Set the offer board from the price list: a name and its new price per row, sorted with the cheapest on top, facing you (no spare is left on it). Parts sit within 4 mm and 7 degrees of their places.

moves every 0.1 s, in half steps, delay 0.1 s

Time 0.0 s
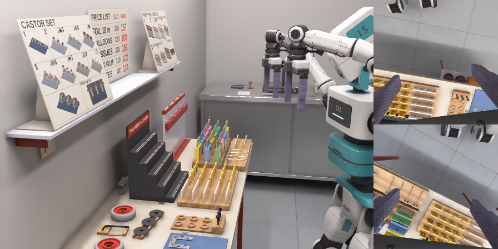C516 R595601739500600500513500401128e642554794 L599591641500600500513500401128e661544604

hold
B504500503
B514500512
B527501524
B540501535
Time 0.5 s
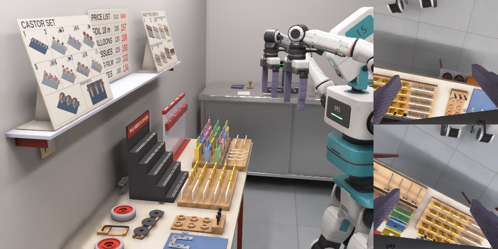C516 R589601734500600500517500401128e633554791 L596591637499600500517500401128e659544601

L494504496 B550502543
R497502497 B556502548
B559503551
L501500497 B560503552
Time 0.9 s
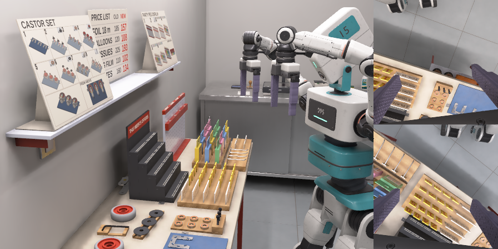C516 R560601713500600500531500405128e596554776 L581591618500600500531500405128e649544592

B557503550
B551502545
B541501537
L503498503 B530501526
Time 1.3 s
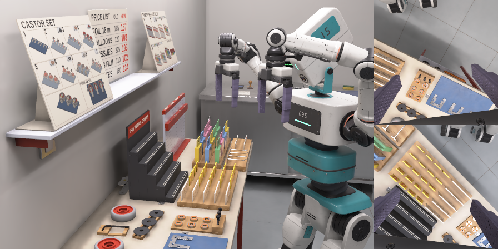C516 R535601689500600500544500410128e563554756 L570592597500600500544500410128e641544582

B517501515
R503498503 L501498504
hold
hold
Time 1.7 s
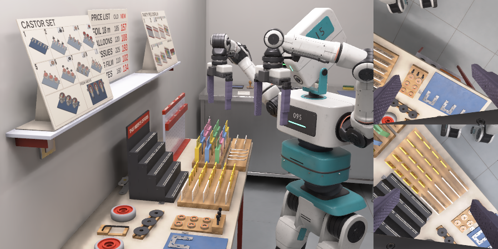C516 R532601685500600500546500411128e557554752 L569591594500600500546500411128e640544580

hold
hold
hold
hold
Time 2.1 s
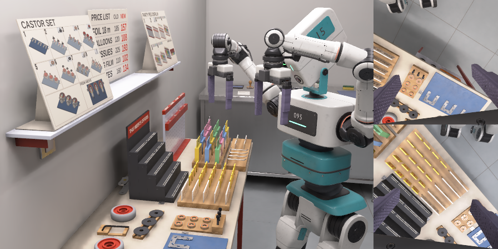C516 R532601684500600500546500411128e557554752 L569591594500600500546500411128e640544580

R502528506500514500460e486518514 L521500488e514510475
R504558511500530500460e478532527 L543500473e530524450
R506578515500548500460e478542534 L558500461e545530443
R508586516500566500500e478546534 L570500454e559526452
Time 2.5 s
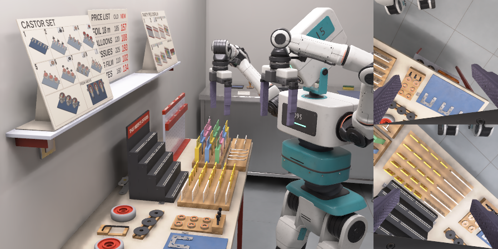C516 R532612687500600500525500403128e553560757 L577592588500600500546500411128e646548571

R508588516500578500500e480544533 L574498453e567522462
R506584517500582500460e481544529 L575500455e561530458
R506580515499584498460e484544525 L574500453e551540455
R505578513499586498460e486542525 L569500455e549538465
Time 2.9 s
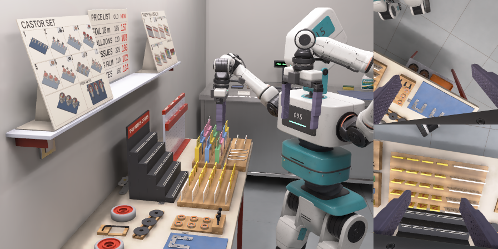C516 R534631690500600500465500406088e549570763 L593591578499600500546501411128e660556562

R506576515500586500460 L557500464e544526479
R506574515500584500460e490536519 L543500473e537512495
R506576515500584500468e490540519 L525500486e522502500
R506580515500586500500e488546519
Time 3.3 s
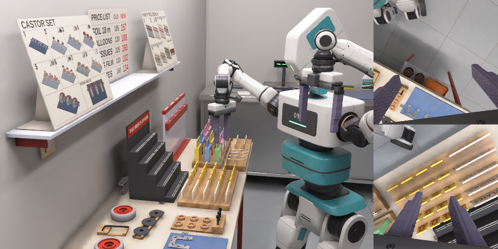C516 R535648693500600500415500447048e547578767 L603591572499600500546501411128e668560559

R506584517500584500500e488552519
R506588517501580502500e488554519
R506588517501570502500e489556517
R506582517498556501500e496552517
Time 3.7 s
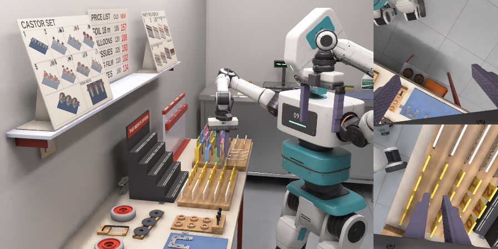C516 R537668697500600501400500505022e544590771 L603591572500600500546500411128e668559559

R505566513498534501500
R504546509500514500500
R501524504
hold
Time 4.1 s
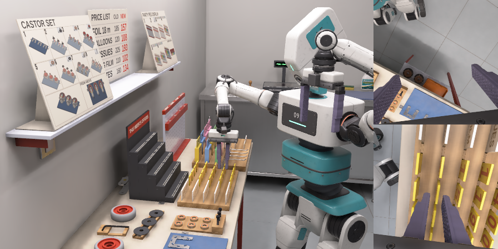C516 R538678699500600500402500521022e544595772 L603591572500600500546500411128e668559559

hold
hold
R497508499
R493520498
R495530498e493522498
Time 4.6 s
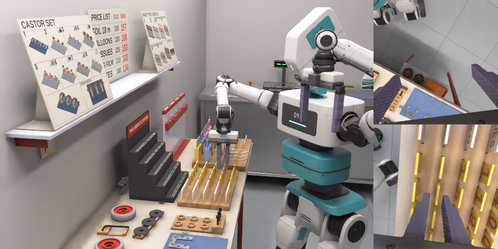C516 R537680699500600500402500520022e543595772 L603591572500600500546500411128e668559559

R497534499e494530500
R500532500
R500526500
R500514500
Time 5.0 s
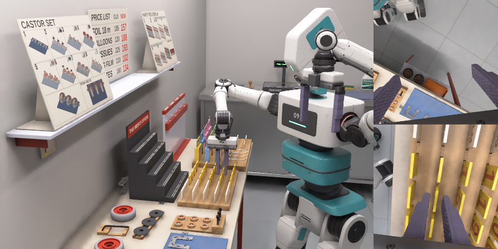C516 R537687699500600500402500520022e542600771 L603591572500600500546500411128e668559559

hold
hold
R500500500498500501478
hold
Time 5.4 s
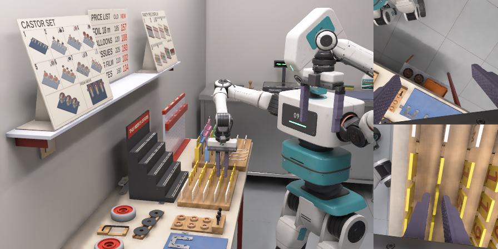C516 R537688699500600500402500520022e542600771 L603591572500600500546500411128e668559559

hold
hold
hold
hold
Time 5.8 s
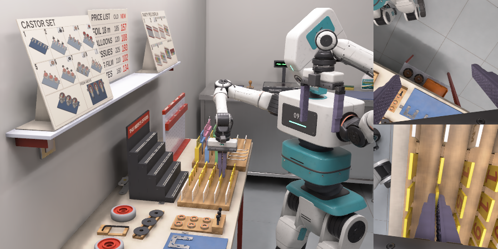C516 R537688699500600499402500520004e542600772 L603591572500600500546500411128e668559559

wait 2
R500480500
R498456501
R494434502
R484424504503500501500
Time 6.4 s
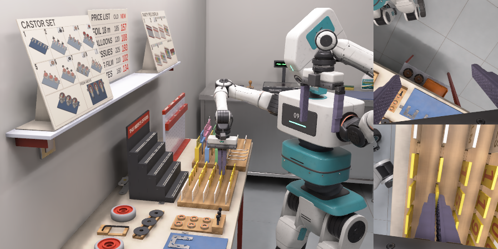C516 R536681699500600499402500520004e544599773 L603591572500600500546500411128e668559559

R461434517505500502500
R438454530505500502500
R423474540503500503500
R417488546504500505500e511500513
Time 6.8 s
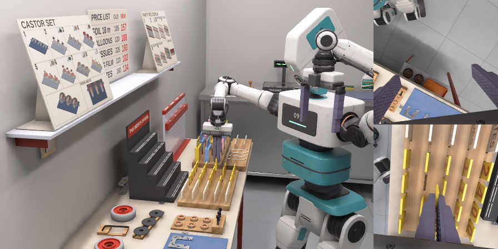C516 R526668704498600501402498520004e546598776 L603591572500600500546500411128e668559559

R418498548505500507500
R417502546505500509500
R417512546507500506500
R419522541504500505500
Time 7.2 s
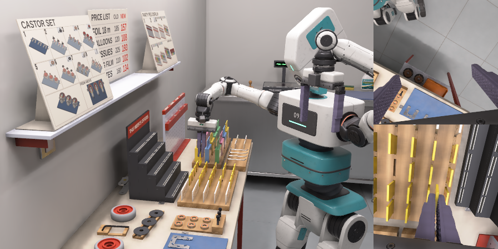C516 R508668714495600504402494520004e547598777 L603591572500600500546500411128e668559559

R437544530504500505500
R456560519
R476556511
R490542508
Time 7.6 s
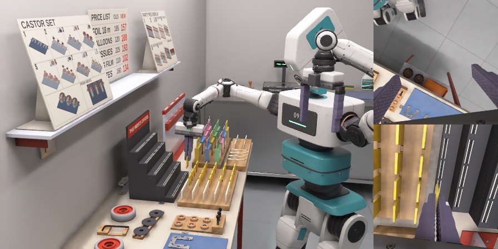C516 R495678720493600507402492520004e545601775 L603591572500600500546500411128e668559559

R497522503
hold
hold
R502508499
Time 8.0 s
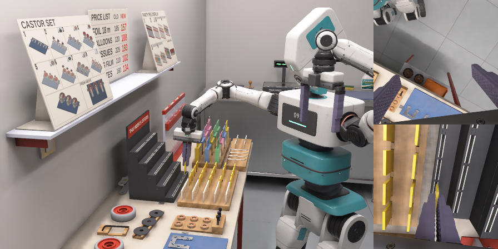C516 R495682721492599507402491520004e545602775 L603591572500600500546500411128e668559559

R502514499e499496498
R506510493
R507504489498500501500
R505506492494500496500
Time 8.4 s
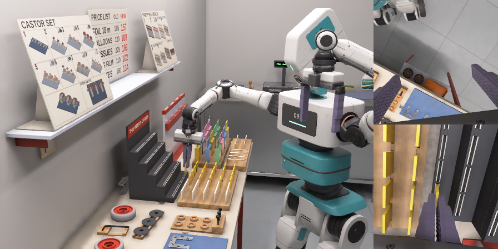C516 R495684720491599507403490520004e544601775 L603591572500600500546500411128e668559559

R501508497490500491500
R499512503489498487500
R495514504489500487500
R497512503
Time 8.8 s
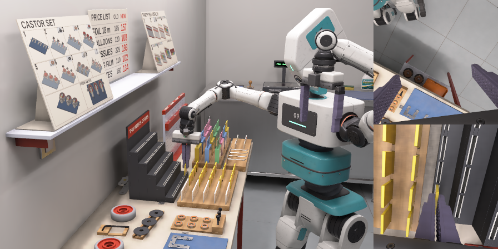C516 R494686721499600500402499520004e545602775 L603591572500600500546500411128e668559559

R499508503499500498500
R500504500
hold
hold
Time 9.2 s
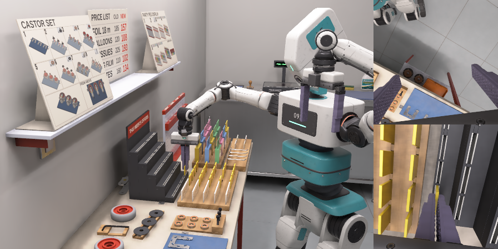C516 R494687721500600499402500520004e544602775 L603591572500600500546500411128e668559559

R500500500500500500518
hold
hold
hold
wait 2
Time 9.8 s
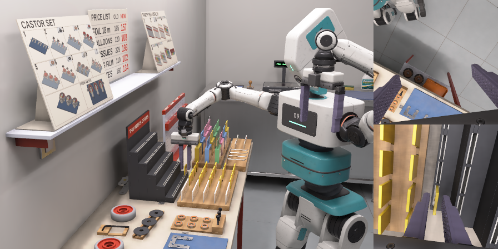C516 R494687721500600499402500520022e544602775 L603591572500600500546500411128e668559559

hold
hold
R500482500
R500466500
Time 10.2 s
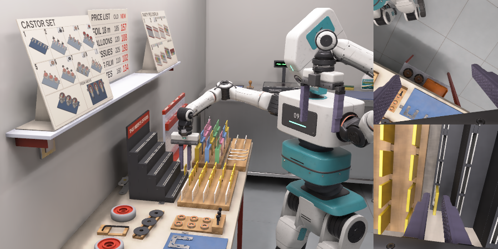C516 R494687721500600500402500520022e544602775 L603591572500600500546500411128e668559559

R500462500
R504466500
R526470496
R554476490
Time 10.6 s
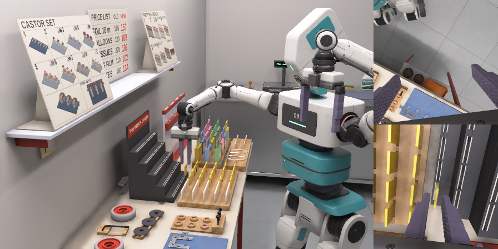C516 R495679721500600499402500521022e546601777 L603591572500600500546500411128e668559559

R578490486
R587504482
R573516485
R550522492
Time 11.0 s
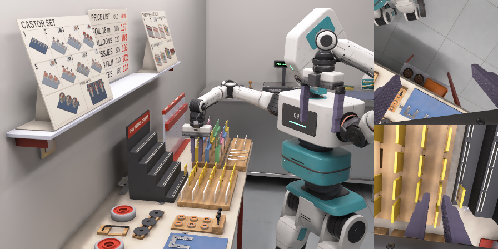C516 R512677717499600499402499520022e552604782 L603591572500600500546500411128e668559559

R526516496
hold
hold
hold
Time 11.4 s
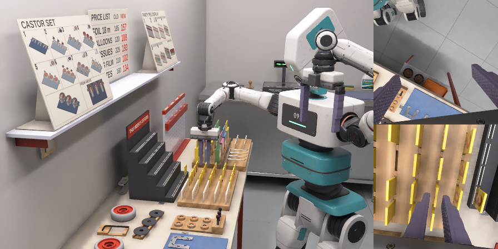C516 R517680717500600500402500521022e552605783 L603591572500600500546500411128e668559559

R500518500
R498536501e493498492
R498538501
R499528498
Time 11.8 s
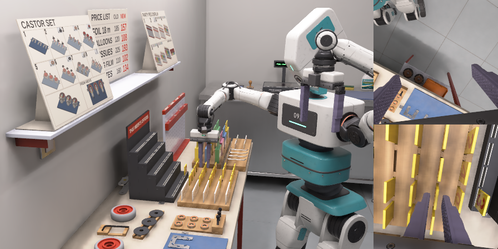C516 R517685717500600500402500520022e551604782 L603591572500600500546500411128e668559559

R500516500500500500500
hold
hold
R500498500500500500478
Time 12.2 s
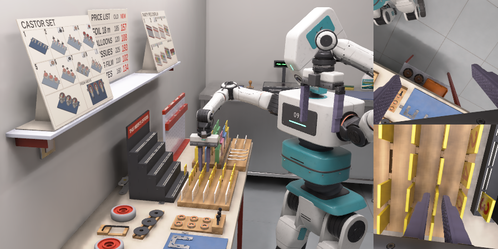C516 R517688717500600500402500520022e551605782 L603591572500600500546500411128e668559559

hold
hold
hold
hold
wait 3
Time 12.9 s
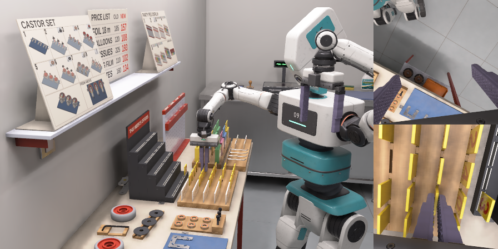C516 R517688717500600500402500520004e551605782 L603591572500600500546500411128e668559559

hold
hold
R500480500
R498456501
R494432500501500502500
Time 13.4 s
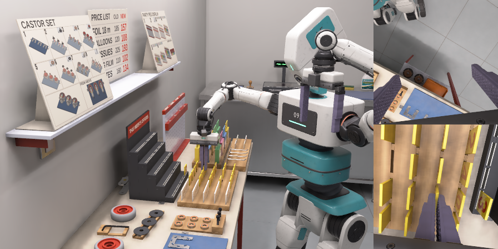C516 R517683717500600500402500520004e552604782 L603591572500600500546500411128e668559559

R485420499503500503500
R460430485506500504500
R437454468508500505500e454458447
R423484459509500507500e447458432
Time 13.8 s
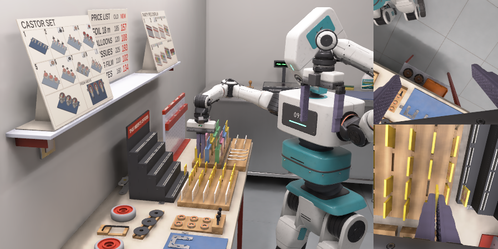C516 R508669713497600503402496520004e547598777 L603591572500600500546500411128e668559559

R421510459505500509500e454470434 L499500498
R436542477503500507500e468494454
R452564499
R473562508
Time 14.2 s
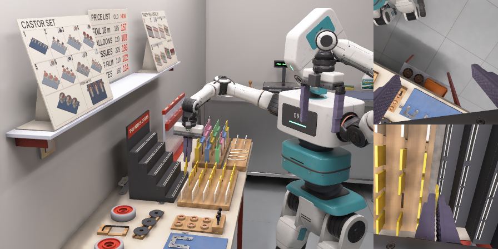C516 R494676708493600507402492520004e539596766 L603591572500600500546500411128e668559559

R488546509
R496524506
R499508503
hold
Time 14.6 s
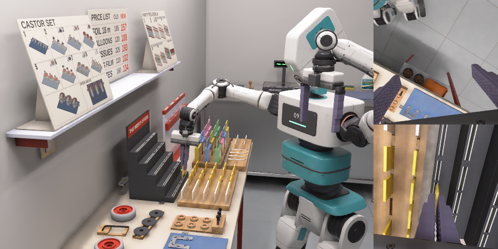C516 R492682709492600506402491520004e538598766 L603591572500600500546500411128e668559559

hold
R503510501502500499500
R503516501
R504512494
R507506489
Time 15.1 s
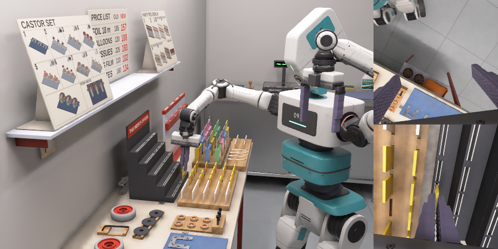C516 R493684709493599507402491520004e538599765 L603591572500600500546500411128e668559559

R506506493495500498500
R502508499491498493500
R499510503489498487500
R495512504491500486500
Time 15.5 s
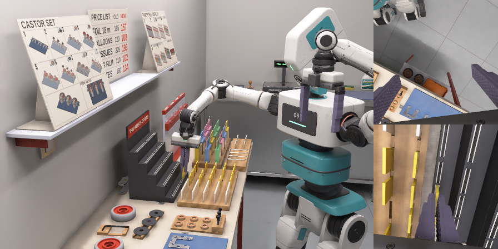C516 R493685709495600504402494520004e538600766 L603591572500600500546500411128e668559559

R497510503495500491500
R499508503
hold
hold
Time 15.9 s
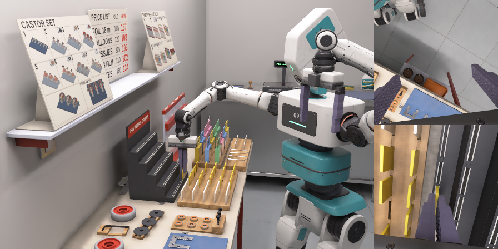C516 R492687709500600500402500520004e538601766 L603591572500600500546500411128e668559559

hold
R500500500500500500518
hold
hold
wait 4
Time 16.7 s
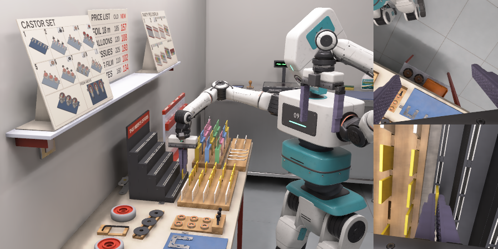C516 R492687709500600500402500520006e538601766 L603591572500600500546500411128e668559559

hold
hold
hold
R500484500
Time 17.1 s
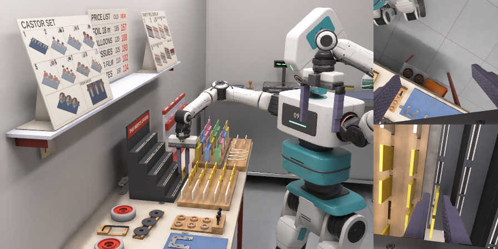C516 R492687709500600500402500520022e538601766 L603591572500600500546500411128e668559559

R500466500
R500462500
R504466499
R526472488
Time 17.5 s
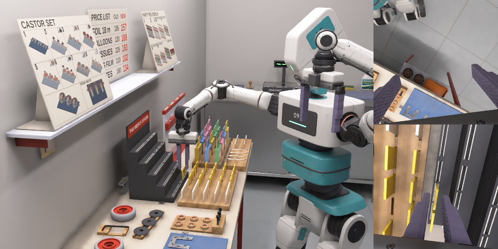C516 R492681709500600500402500520022e539599767 L603591572500600500546500411128e668559559

R553480476
R575488466e507488506
R589492458
R596496453
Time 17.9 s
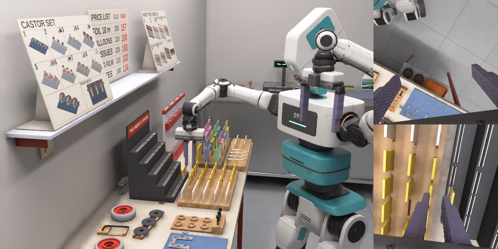C516 R505677703499600500402499520022e540597769 L603591572500600500546500411128e668559559

R597500451
R597504451
R595508452e484484470
R593510452
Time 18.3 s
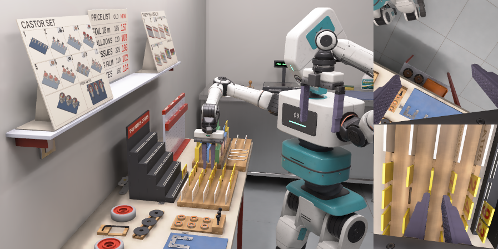C516 R526677693499600501402499520022e538595764 L603591572500600500546500411128e668559559

R586512457
R568514466
R548514475
R525508486
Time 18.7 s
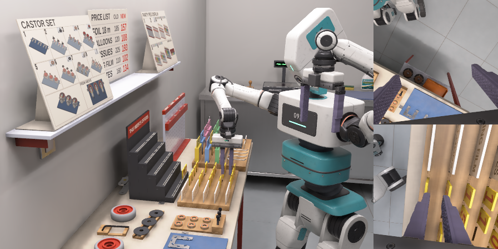C516 R543680684499600501402499520022e534593755 L603591572500600500546500411128e668559559

R509502496
hold
hold
R497518499
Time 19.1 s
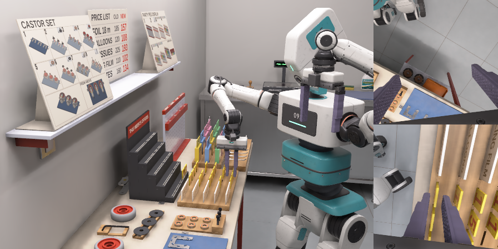C516 R545680683500600500402500520022e533593754 L603591572500600500546500411128e668559559

R498536501
R498538501
R500528500
R502514499
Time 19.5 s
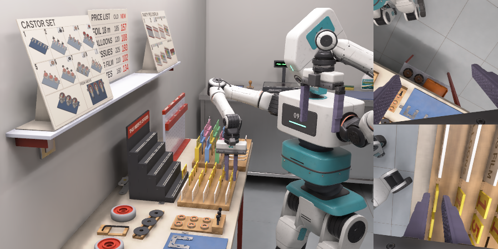C516 R545687683500600500402500520022e532597753 L603591572500600500546500411128e668559559

hold
hold
R498500501500502500478
hold
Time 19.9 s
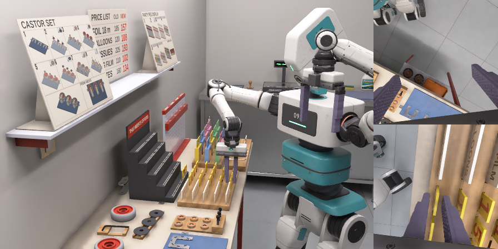C516 R545688683500600500402500520022e532597753 L603591572500600500546500411128e668559559

hold
hold
hold
hold
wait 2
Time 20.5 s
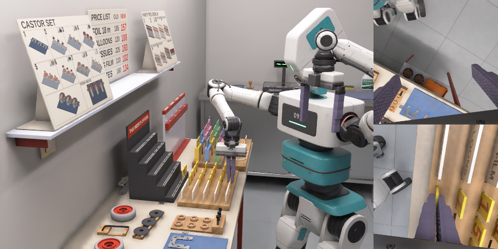C516 R545688683500600500402500521004e532597753 L603591572500600500546500411128e668559559

R500476500
R498450501e509474514
R488426502e515464518
R474416505e518466519
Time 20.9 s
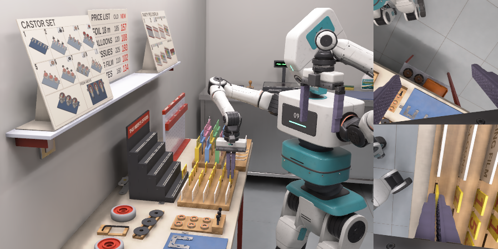C516 R544678683500600500402500521004e534592756 L603591572500600500546500411128e668559559

R443436513503500501500
R414464522506500504500
R400482525506500504500
R396492524504500505500
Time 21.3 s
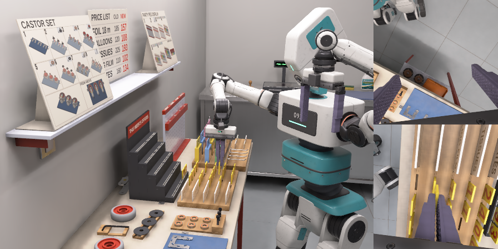C516 R527668687498600502402498521004e537591760 L603591572500600500546500411128e668559559

R397500526505500507500
R397502526505500507500
R397508526505500507500e493500486
R400518525505500507500
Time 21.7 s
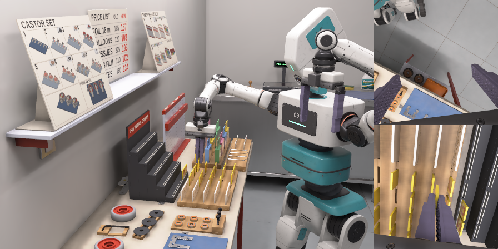C516 R505668693496600506402494521004e536592759 L603591572500600500546500411128e668559559

R416540521
R436560518
R462560512501500504500
R484548508
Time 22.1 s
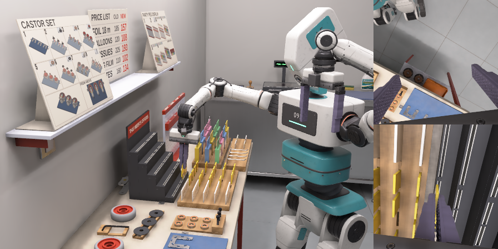C516 R490679697494600507402492521004e533596755 L603591572500600500546500411128e668559559

R497528503
hold
hold
hold
R500508500
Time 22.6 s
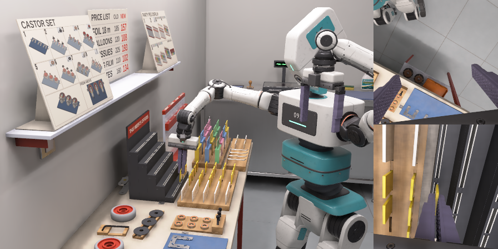C516 R490683698493599507403491521004e533598755 L603591572500600500546500411128e668559559

R502514499
R507512495
R509506490499498498500
R505508492496498495500
